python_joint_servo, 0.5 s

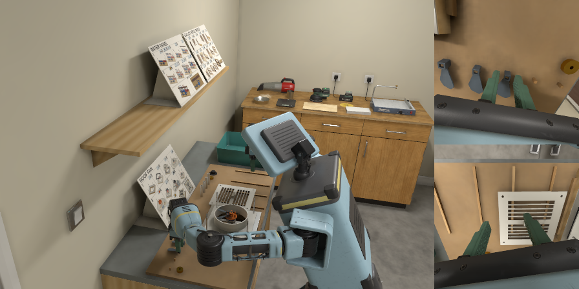R joints 121 79 -75 116 100 -106 22, 403 -410 184, 0 2 -100, -29 96 2, 60. L joints 115 31 -92 82 88 -87 54, 581 180 48, 0 2 -100, -6 100 2, 26. Torso joints 410. Base. Camera 33 1363 1141, 28 -86 -42, -95 -32 2
right.servo_j([2.104, 1.373, -1.303, 2.017, 1.749, -1.856, 0.378])
right.gripper.move(0.060)
left.servo_j([2.003, 0.536, -1.610, 1.424, 1.544, -1.525, 0.947])
left.gripper.move(0.026)
torso.move(0.410)
base.move(0.000, 0.000, 0.000)

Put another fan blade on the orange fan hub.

left.servo_j([1.992, 0.535, -1.612, 1.420, 1.535, -1.515, 0.944])
left.gripper.move(0.000)
